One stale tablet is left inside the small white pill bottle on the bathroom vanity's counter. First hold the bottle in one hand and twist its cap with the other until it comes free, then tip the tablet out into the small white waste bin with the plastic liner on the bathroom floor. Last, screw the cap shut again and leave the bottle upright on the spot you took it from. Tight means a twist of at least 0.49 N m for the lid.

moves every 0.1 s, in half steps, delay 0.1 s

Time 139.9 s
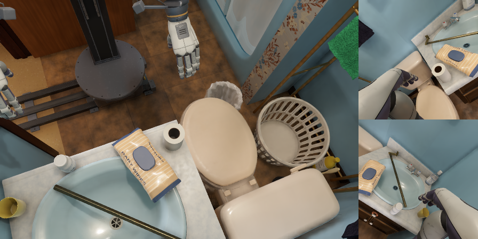C570 R403666323500600500537500407096t515488623i521606624m504606625r487607622l472604602e326661368 L511683363500600500463500593096t515512623i521394624m504394625r487393622l472396602e545673447

hold
B500505500
B500517500
B500529500
B500533500
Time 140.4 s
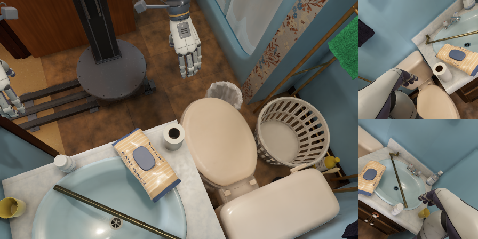C570 R405666324501600500537500407096t515488623i521606624m504606625r487607622l472604602e329661369 L514683364501600500463500593096t515512623i521394624m504394625r487393622l472396602e547674447

B500523500
hold
hold
hold
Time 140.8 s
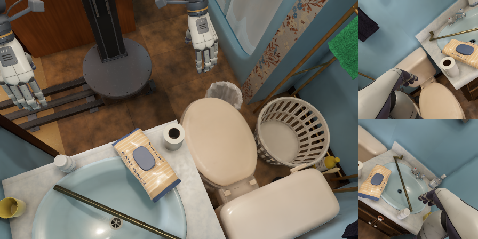C570 R416665328499600500537500407096t515488623i521606624m504606625r487607622l472604602e338661372 L524683369499600500463500593096t515512623i521394624m504394625r487393622l472396602e556673451

hold
hold
hold
hold
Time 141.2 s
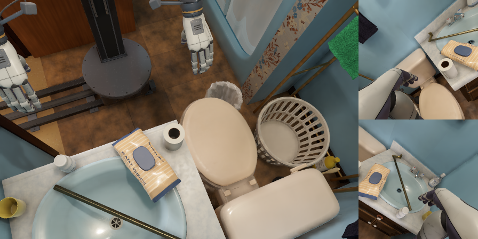C570 R414666327500600500537500407096t515488623i521606624m504606625r487607622l472604602e337661372 L522683368500600500463500593096t515512623i521394624m504394625r487393622l472396602e555673451

hold
hold
hold
hold
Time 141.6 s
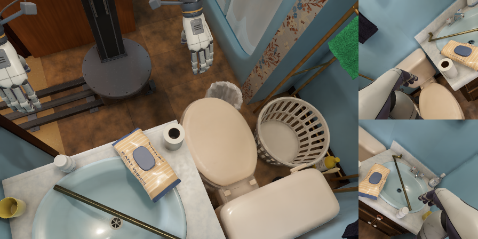C570 R413666327500600500537500407096t515488623i521606624m504606625r487607622l472604602e337661372 L522683368500600500463500593096t515512623i521394624m504394625r487393622l472396602e556674451

hold
Rr500499500
Ri501500500m501500500r500480501l501492504
Ri502500500m502500500r501448487l503463506
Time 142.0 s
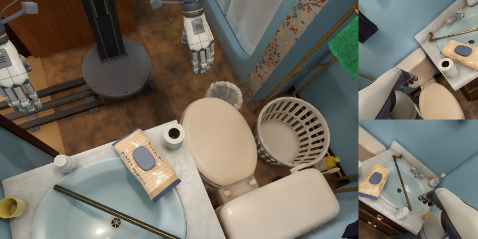C570 R414666327500600500537500407096t515488623i521606624m504606625r487605622l472604602e337661372 L522683368500600500463500593096t515512623i521394624m504394625r487393622l472396602e556673451

Ri502500500r502438457l507439486
Rr502460448l506448460
Rr502488462l504475456
Rr501499488l500497472
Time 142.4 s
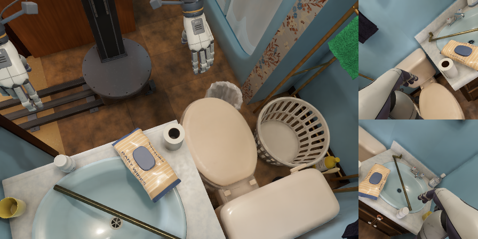C570 R414666327500600500537500407096t515488623i523605624m506606625r490540575l479539578e337661372 L522683368500600500463500593096t515512623i521394624m504394625r487393622l472396602e556673451

Rr500500498l500500492
Rr500500498l501500498
R502500501501500498500r500500497l500500498
R507504504504500497500l500500498
R514508508508502493500e497498501
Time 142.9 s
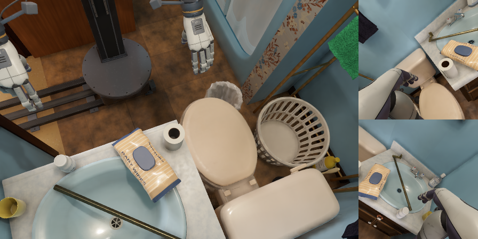C570 R414666327500600500537500407096t515488623i523606624m506606625r490540568l479538561e337661372 L522683368500600500463500593096t515512623i521394624m504394625r487393622l472396602e556673451

R524512515513504489500l500501499e501492498
R531516519518506483500e497494501
R539518525525508479500e501494498
R545520531531510476500e501492498
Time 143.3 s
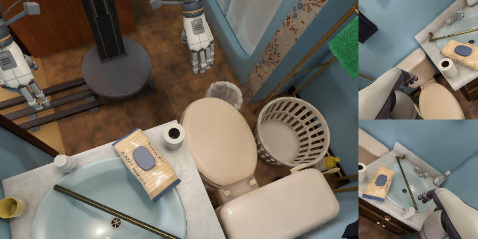C570 R418668330507599508535505406096t515488623i523606624m506606625r490540567l478539560e337661372 L522683368500600500463500593096t515512623i521394624m504394625r487393622l472396602e556674451

R550522538538514473500e501490498
R551522544545518472500e501488498
R556520548553522469500e501486498
R557516551559528471500e498486499
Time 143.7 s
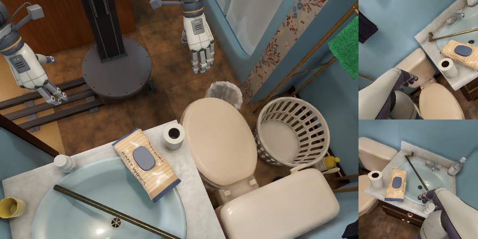C570 R428672338525592529529522407096t515488623i523606624m506606625r490540567l478539559e338659372 L522683368500600500463500593096t515512623i521394624m504394625r487393622l472396602e556673451

R556512553566534470500e501486498
R557506551574540472500e498482499
R554502547582546474500e495484502
R552494539592554477500e495482502
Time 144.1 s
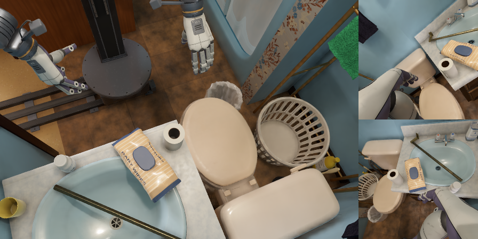C570 R440673349550566556518555418096t515488623i523606624m506606625r490540567l478539559e338656371 L522683368500600500463500593096t515512623i521394624m504394625r487393622l472396602e556674451

R547490530598560482500e497484501
R544488515605564486500e495484502
R540486501611568492500e495482502
R534490484618572496500e496480500
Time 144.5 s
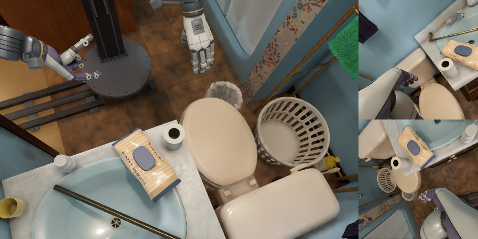C570 R451670355579520558504593463096t515488623i523606624m506606625r490540567l478539559e337652371 L522683368500600500463500593096t515512623i521394624m504394625r487393622l472396602e556673451

R530490469623574500500e497480501 Le500500500
R526490452626578502500e499480502 Le500498500
R526490439627578500500e500478500 Le500498500
R526490427628580499500e505474498
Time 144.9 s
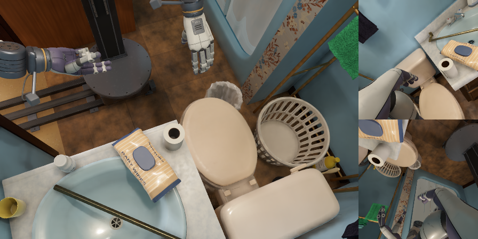C570 R458666348598488514506592540096t515488623i523606624m506606625r490540567l478539559e337649372 L522683368500600500463500593096t515512623i521394624m504394625r487393622l472396602e556673451

R526490418625582495500e512472495
R522492412625584492500e511468497
R513502409621584490500e516464495
R499516409619586489500e515462497
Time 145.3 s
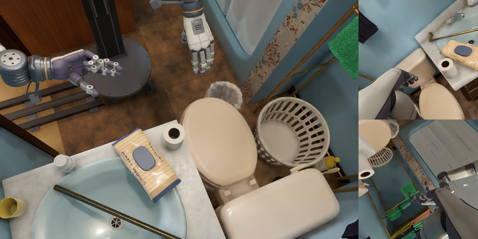C570 R462665331588500453544535583096t515488623i523606624m506606625r490540567l478539559e339643371 L522683368500600500463500593096t515512623i521394624m504394625r487393622l472396602e556673451

R485530415614586491500
R469544422609586491500
R457552432604588488500
R446558444597588489500
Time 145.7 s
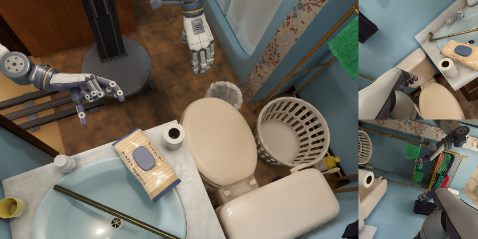C570 R459672313554545428584475548096t515488623i523606624m506606625r490540567l478539559e342636370 L522683368500600500463500593096t515512623i521394624m504394625r487393622l472396602e556673451

R437562457590586489500
R430560469583586490500e514462503
R426558481573584491500e512466504
R428552491563580493500e512468504
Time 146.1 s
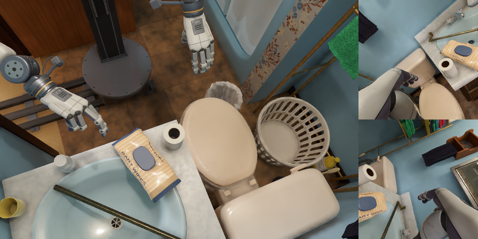C570 R446685304521582447588461474096t515488623i523606624m506606625r490540567l478539559e344629371 L522683368500600500463500593096t515512623i521394624m504394625r487393622l472396602e556673451

R428546498555574495500e512472504
R432538504548570496500e511472506
R436532509541564499500e509476505
R443526513534556500500e509478505
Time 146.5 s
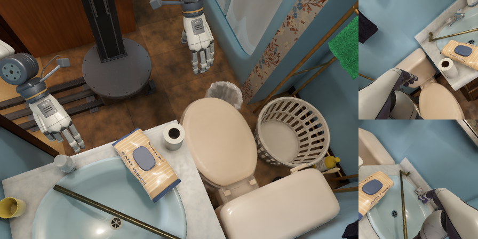C570 R431695304505597477559478422096t515488623i523606624m506606625r490540567l478539559e346624372 L522683368500600500463500593096t515512623i521394624m504394625r487393622l472396602e556673451

R452520513527548501500e507480504
R459518512521540500500e504484505
R469512511515530501500e505488503
R477508508511520501500e504492502
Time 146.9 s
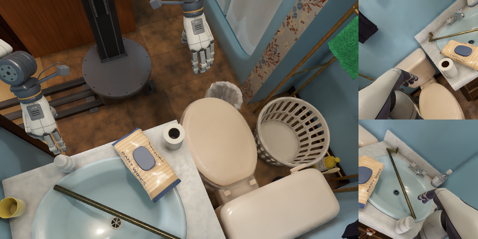C570 R421700307501600495530495405096t515488623i523606624m506606625r490540567l478539559e347620372 L522683368500600500463500593096t515512623i521394624m504394625r487393622l472396602e556673451

R488504505506510501500
R496502503502504501500
R500500500
hold
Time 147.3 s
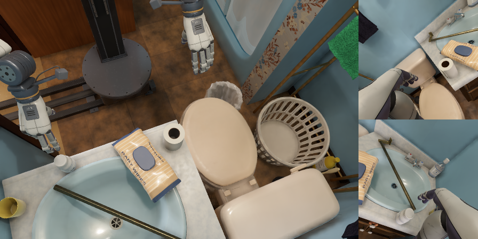C570 R418701309500600500520500402096t515488623i523606624m506606625r490540567l478539559e347619373 L522683368500600500463500593096t515512623i521394624m504394625r487393622l472396602e556673451

hold
R500504496500504500500t500508501i500489501m500492500 L495502502496500503500
R499508493500508500500t500512501i500485501m500488500e501516494 L487504502493500505500
R497516485500516500500t500514501i501487500m500488500e504528488 L475510505487500511500
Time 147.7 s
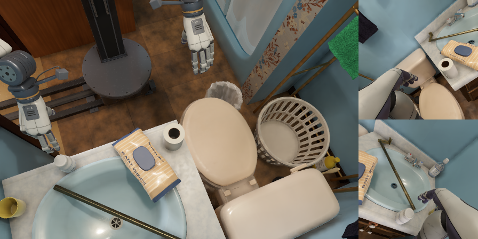C570 R418701308500600500520500402096t515490624i523602625m506604625r490540567l478539559e348619373 L522683368500600499463500593096t515512623i521394624m504394625r487393622l472396602e556674451

R494522477500522500500t500512500i501491500m500488500e507538483 L465514506483498516500
R494530469500530500500t500506500i500495500m500495500e518538480 L455520508478498520500
R494534465500534500500t500505500i500497500m500495500e523542478 L450522509474498522500
R492536464500536500500t500504500i500498500m500498500r500501499e526548478 L445524509471498525500
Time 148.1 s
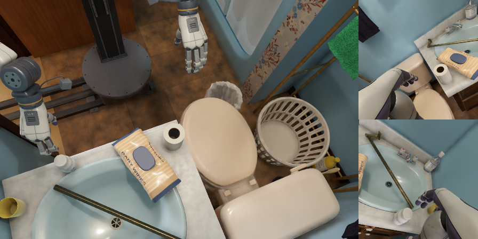C570 R417705304500600500506500400068t515505624i524587625m506589625r490540567l478539559e349625370 L515685368491599489462507592096t515512623i521394624m504394625r487393622l472396602e556678455

R493536462500536500500t500514499i499493500m500493499r500501498l501500498e528550478 L445524509471498525500
R492538464500536500500t500504500i500497500m500497500r500500499l501500500e531548480 L442524510471498525500
R492538464499536502500t500497500i500502500m501500500r500500501e539540482 L442524510471498525500
R493534467499534502500r500500501 L443524508471498525500
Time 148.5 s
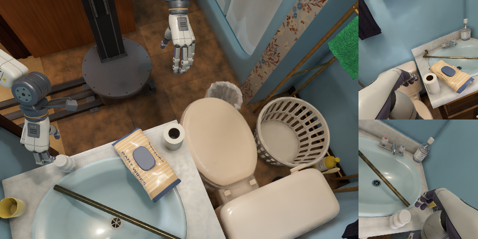C570 R416712297500600500482501402053t515515624i523582625m506584625r490540565l479539558e355634366 L504690369476592470459518589096t515512623i521394624m504394625r487393622l472396602e555688463

R495526472500528500500m500501500 L445526509471498525500
R495520479500520500500 L442526510471498525500
R496514486500514500500 L442526510471498525500
L441526509471498525500
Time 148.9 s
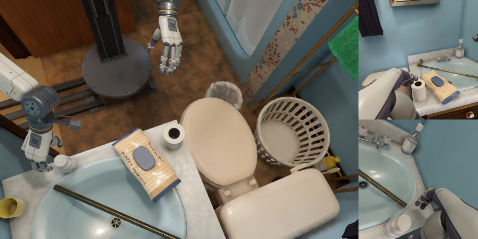C570 R415717292500600501464501407062t515509624i524586625m506586625r490540566l479539559e361639363 L493694371462579453453528584096t515512623i521394624m504394625r487393622l472396602e550699471

R499502497 L443526508471498525500
L449524506474498522500
L458520507478498520500
L468516505483498514500
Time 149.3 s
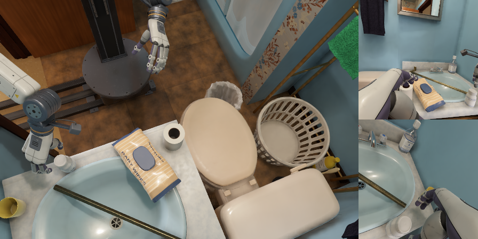C570 R414718291500600501461501408062t515509624i524586625m506586625r490540566l479539559e363640363 L481698372451562439447535577096t515512623i521394624m504394625r487393622l472396602e540713479

L478512504488500509500
hold
hold
hold
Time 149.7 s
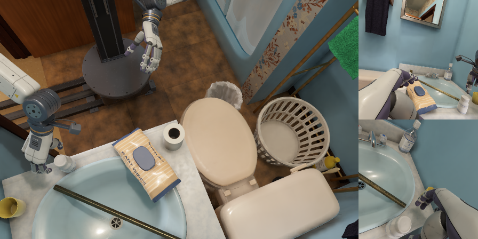C570 R414718291500600501461501408062t515509624i524586625m506586625r490540566l479539559e363640363 L477700372447553433445538574096t515512623i521394624m504394625r487393622l472396602e533719484

R500510500
R502522501
R502544501
R502556501
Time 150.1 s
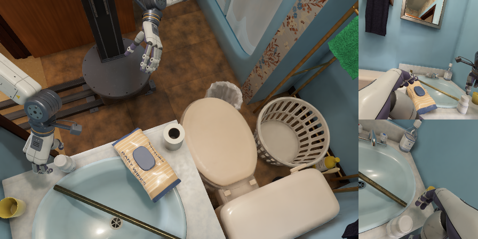C570 R415721291500600501461501408062t515509624i524586625m506586625r490540566l479539559e363641363 L477700372447553434445538574096t515512623i521394624m504394625r487393622l472396602e533719484

R502560501
R502554501e515522497
R502538501
R500522500
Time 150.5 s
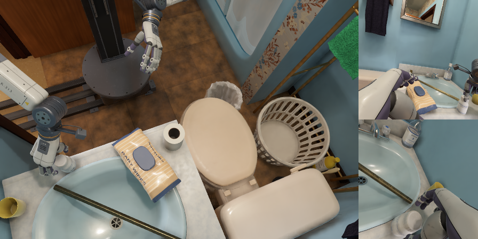C570 R415732291500600501461501408062t515509624i524586625m506586625r490540566l479539559e365647362 L477700372447553434445538574096t515512623i521394624m504394625r487393622l472396602e533719484

R500512500
R500504500
hold
hold
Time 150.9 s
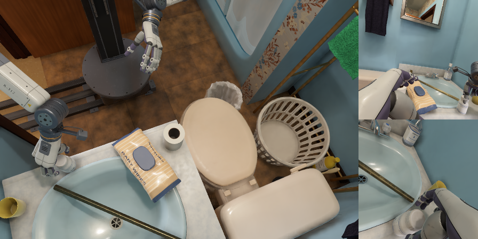C570 R415734291500600501461501408062t515509624i524586625m506586625r490540566l479539559e367648362 L477700372447553434445538574096t515512623i521394624m504394625r487393622l472396602e533718484

hold
R500500500t500506500i500495500m500495500
hold
Ri500495500m500495500
Rt500504500i500495500m500495500
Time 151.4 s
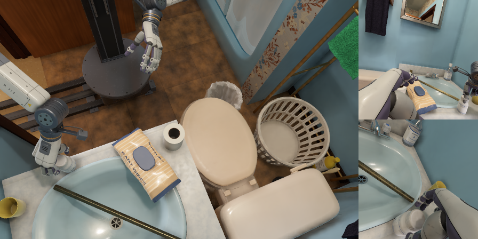C570 R415734291500600501461500408053t515513624i524581625m506581625r490540566l479539559e367648362 L477700372447553434445538574096t515512623i521394624m504394625r487393622l472396602e533718484

Rt500504500i500495500m500495500
Rt500504500i500495500m500495500
Rt500504500i500495500m500495500
Rt500504500i500495500m500495500
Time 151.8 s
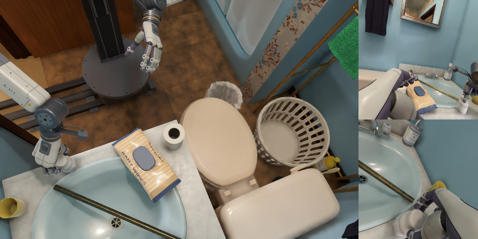C570 R415734291500600501461501408044t515517624i524576625m506576625r490540566l479539559e367648362 L477700372447553434445538574096t515512623i521394624m504394625r487393622l472396602e533718484

Rt500504500i500495500m500495500
Rt500499500i500499500m500495500
Rt500508499i500497499m500497499
Rt502523495i499490498m500492497r500500497l500500498
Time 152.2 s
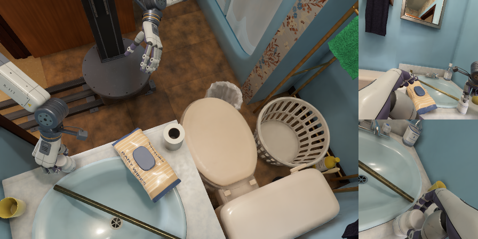C570 R415734291500600500461500408039t515517625i524572626m506571626r490540566l479539559e367648362 L477700372447553434445538574096t515512623i521394624m504394625r487393622l472396602e533718484

Rt503534490i498485496m500487495
Rt502526493i498488497m500489496r500500497l500500497
Rt502527492i498485496m500487495r500500497
Rm500486495r500500497l501500498
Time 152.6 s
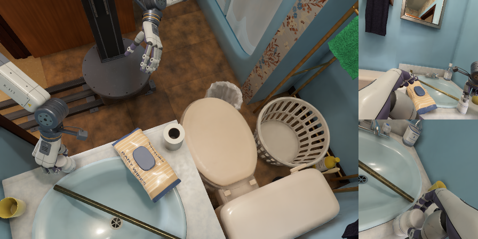C570 R415734291500600501461501408036t515521624i524572625m506571625r490540563l479540557e367648362 L477700372447553434445538574096t515512623i521394624m504394625r487393622l472396602e533718484

Rt502528492i498484496r500500497l501501498
Rt502529491r500500497l500501498
Rt502530491m500486495l500500498
Ri498484496m500485495r500501497l500500498
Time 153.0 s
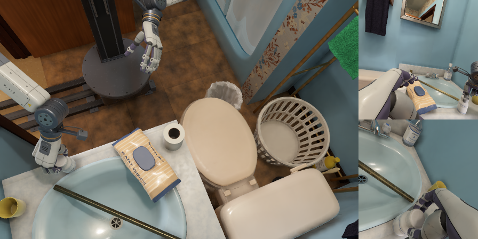C570 R415734291500600501461501408036t515521624i524571625m506571625r491540559l479540554e367648362 L477700372447553434445538574096t515512623i521394624m504394625r487393622l472396602e533718484

Rt502531491i498483496l500501498
Rt503532490
R500498500t503533489m499484494r499501499l500501499
R502492501i497483495l500501499
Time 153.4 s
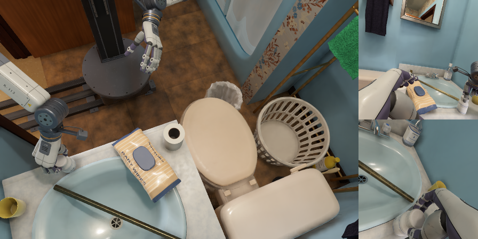C570 R415734291500600501461500408035t515521624i524571625m506571625r491541557l479541552e367648362 L477700372447553434445538574096t515512623i521394624m504394625r487393622l472396602e533718484

R503484504t503534489i497482495r499501499
R508470511501502498500t503534488m500483494r500502499
R514460521502502496500t503535488
R525450538503502490500t504536487i498481494m500482493
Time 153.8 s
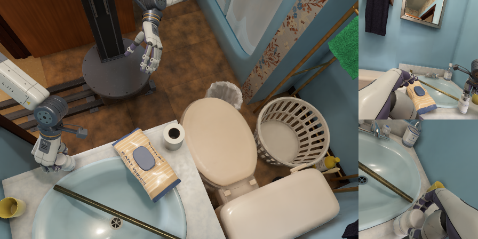C570 R416730292501600501460501408035t515521624i524571625m506571625r490543556l478542551e366647362 L477700372447553434445538574096t515512623i521394624m504394625r487393622l472396602e533718484

R534450555506502485500
R547452573509504480500e476466507
R554456586512506477500
R557458592512506477500
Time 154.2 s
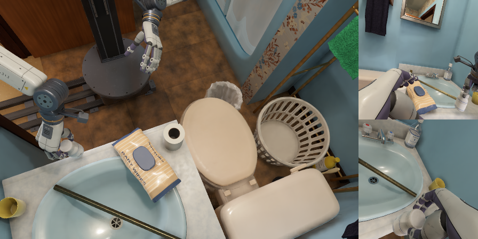C570 R423721304511599505459509409035t515521624i525571625m506571625r490543556l478542551e361641363 L477700372447553434445538574096t515512623i521394624m504394625r487393622l472396602e533718484

R559460593513506475500
R559462593513506475500e486484506
R561462594514506474500e488486505
R559460593512506473500e493484505
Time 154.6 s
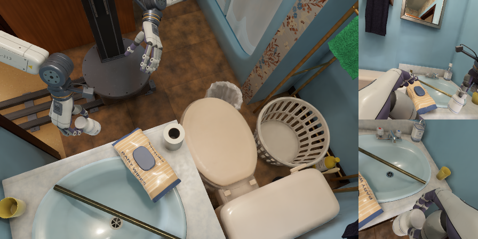C570 R437712324530595512458525413035t515521624i525571625m506571625r490543556l478542551e357636365 L477700372447553434445538574096t515512623i521394624m504394625r487393622l472396602e533718484

R560462591512506474500
R559462593512506474500
R559462593513506475500
R559462593514506474500
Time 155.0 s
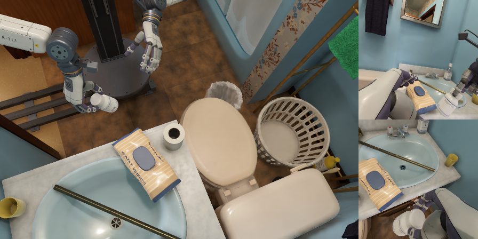C570 R447706340544588517459536416035t515521624i525571625m506571625r490543556l478542551e357635365 L477700372447553434445538574096t515512623i521394624m504394625r487393622l472396602e533719484

R562462592514506474500e513492498
R560462591512504474500e517490498
R557462588511504476500e524490497
R554464581509504482500e528492495
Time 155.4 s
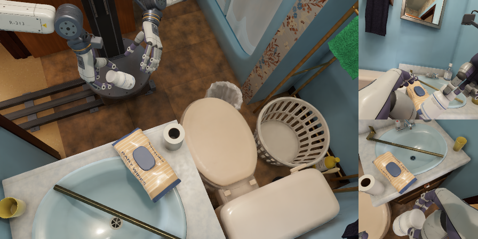C570 R461697360560577522464550422035t515521624i525571625m506571625r490543556l478542551e360633364 L477700372447553434445538574096t515512623i521394624m504394625r487393622l472396602e533719484

R548462571508502486500e536486497
R542464561505500491500
R538464552
R534466543
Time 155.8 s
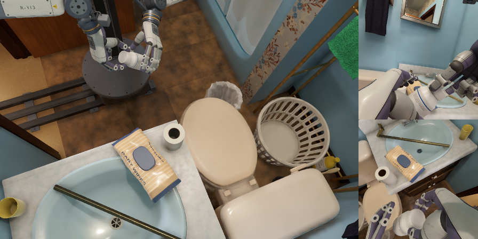C570 R469691371565572524466555424035t515521624i525571625m506571625r490543556l478542551e365631364 L477700372447553434445538574096t515512623i521394624m504394625r487393622l472396602e533718484

R529470534
R521480525
R514486517
hold
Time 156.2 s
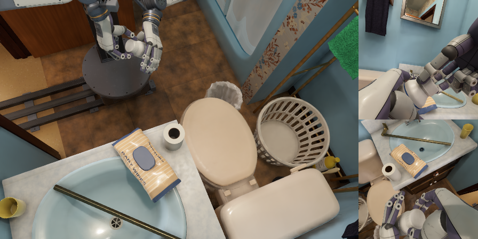C570 R474686377565572524466555424035t515521624i525571625m506571625r490543556l478542551e372628364 L477700372447553434445538574096t515512623i521394624m504394625r487393622l472396602e533718484

hold
hold
Li500501500m500508500r500507500l500505503
Li501506502m500521501r500515502l499513506
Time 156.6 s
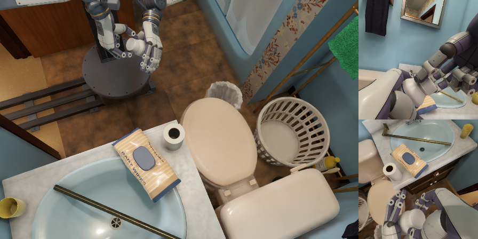C570 R474685378565572524466555424035t515521624i525571625m506571625r490543556l478542551e373627364 L477700372447553434445538574096t515512623i521394624m504394625r487393622l472396602e533718484

Li501521504m499520501r499521503l496518508
Li502521504m499515502r497521501l496519506
Li502522502m500520496r498521499l498519504
Li501521499m501520495r500520497l499517502
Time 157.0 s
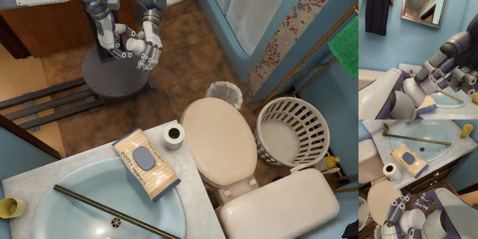C570 R474685378565572524467555424035t515521624i525571625m506571625r490543556l478542551e373627364 L477700372447553434445538574081t515512623i523415629m503417627r485419624l468419611e533718484

Lt501492502i500521498m501519494r502519495l498508501
Lt503479502i498521496m501518492r502519494l495502500
Lt504478501i498520494m501517491r502518492
Lt503479497i497519492m501516489r502517491l497500500
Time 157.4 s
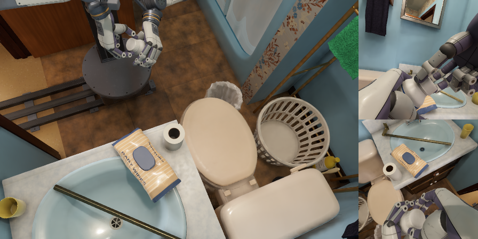C570 R474685378565572524467556424035t515521624i525571625m506571625r490543556l478542551e373627364 L477700372447553434445538574041t518499625i523442626m505444618r487444618l465432613e533718484

R500498500 Lt502478493i497519491m500514488r503515489l498500500
R500498500 Lt501476491i498518490m501513487r503514488
Lt500483495i497517488m500511486r502513487
Rt506536487i497481494 Lt497495503m500510485r501511486
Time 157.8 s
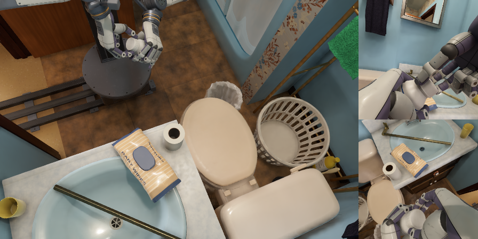C570 R474685378565572524467556424035t515521624i525571625m506571625r490543556l478542551e373627364 L477700372447553434444537574000t521474618i521459618m505462602r491464603l463433613e533718484

Lt495508507m500509486r501510486
Lt496502506m500509485r501509485
Lt497496503m500509485r501509485
Lt498489502r501509485
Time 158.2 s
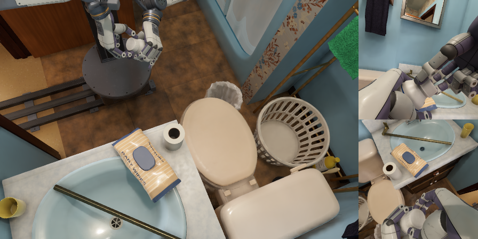C570 R474686378565572524467556424035t516521624i524571625m506571625r490543556l478542551e373627364 L477700372447553434444537574009t518487624i520463614m505465600r491470597l463433613e533718484

R501498498497500501500t506545480i496475492m499477490 Lt498488502
R500496500493496508500t506547478i496474491 Lt498489501
R499496502486490509500i497473491m500476489
R500498500478480502500
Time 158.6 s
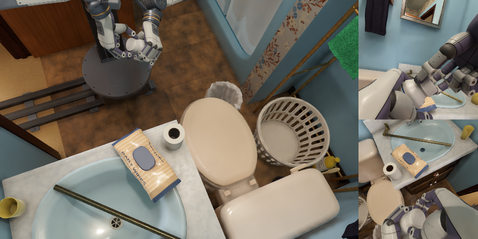C570 R474685378563574524467554422034t516522624i523572625m504571625r490543556l478542551e373627364 L476700372447552434445537574013t518491626i520461615m505465600r491471597l463433613e533718484

R500500500470468493500e485494503
R499498497464458487500t502545479i496471490
R499496497457452486500
R501496498456448485500t495545479
